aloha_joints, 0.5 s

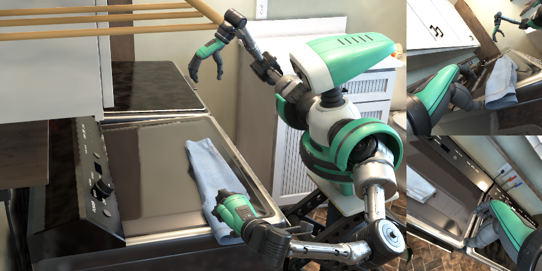R joints 150 88 -85 121 -81 103 -147, 384 -347 1135, -2 0 -100, 100 1 -2, 68, tips 15 5 124, 21 88 125, 4 88 126, -12 89 122, -28 90 109. L joints 56 61 -13 71 140 -93 -67, 524 347 1029, 13 -69 -71, -15 69 -71, 60, tips 15 -9 125, 24 -84 125, 7 -84 125, -10 -40 66, -22 -39 60. Torso joints 163. Base. Camera 860 1333 1734, -24 -87 -43, -97 26 1
[0.979, 1.072, -0.228, 1.244, 2.440, -1.616, -1.174, 0.62, 0.015, -0.009, 0.125, 0.024, -0.084, 0.125, 0.007, -0.084, 0.125, -0.010, -0.040, 0.066, -0.022, -0.039, 0.060, 2.619, 1.536, -1.484, 2.103, -1.419, 1.800, -2.569, 0.71, 0.015, 0.005, 0.124, 0.021, 0.088, 0.125, 0.004, 0.088, 0.126, -0.012, 0.089, 0.122, -0.028, 0.090, 0.109, 0.163, 0.000, 0.000, 0.000]

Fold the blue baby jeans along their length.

[0.878, 0.743, 0.151, 0.921, 2.332, -1.964, -1.253, 0.62, 0.015, -0.010, 0.125, 0.023, -0.084, 0.125, 0.007, -0.083, 0.125, -0.010, -0.040, 0.066, -0.021, -0.039, 0.060, 2.619, 1.533, -1.482, 2.104, -1.418, 1.801, -2.566, 0.71, 0.015, 0.004, 0.124, 0.021, 0.088, 0.126, 0.004, 0.088, 0.126, -0.012, 0.090, 0.122, -0.028, 0.090, 0.109, 0.163, 0.000, 0.001, 0.001]
